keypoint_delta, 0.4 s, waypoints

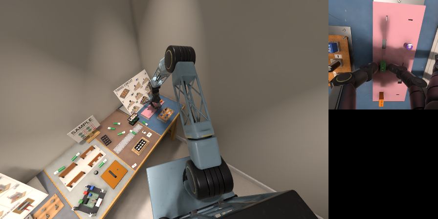R -94 888 780, -4 100 1, -83 -4 55, 22, tips 0 -24 176, 30 121 160, 0 21 178, -30 122 159. Base. Camera 924, 0 77 64, 100 0 0

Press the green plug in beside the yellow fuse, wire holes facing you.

R500500500489499507512500492t500507500i500503497m500492500r500503497 B500500500
